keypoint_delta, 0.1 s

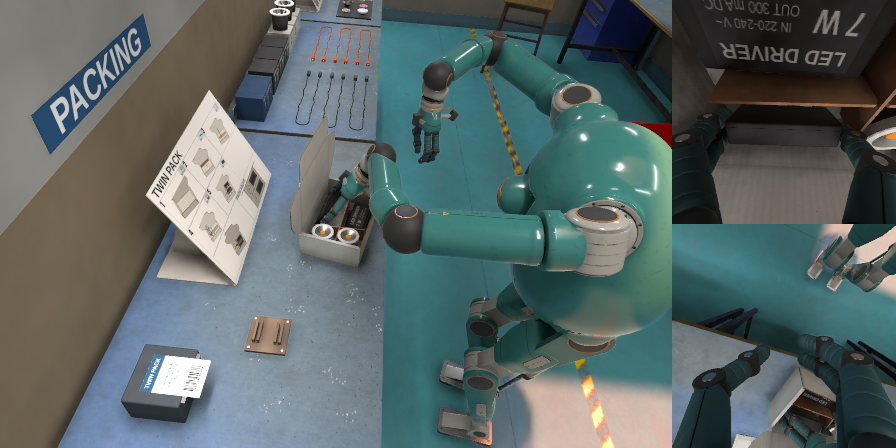R 284 747 1054, 1 100 -1, 29 -1 -96, 30, tips 0 -24 146, 12 23 147, -12 23 146. L 30 854 932, -50 85 14, -27 0 -96, 112, tips 0 65 146, 12 -64 147, -12 -64 147. Base. Camera 901, 4 70 71, 100 -5 0

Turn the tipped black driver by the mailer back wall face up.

R500500500501500496499500505t500501500i500499500m500500500 L501501499505502515499502486t500496501i500504501m500504501 B500500500
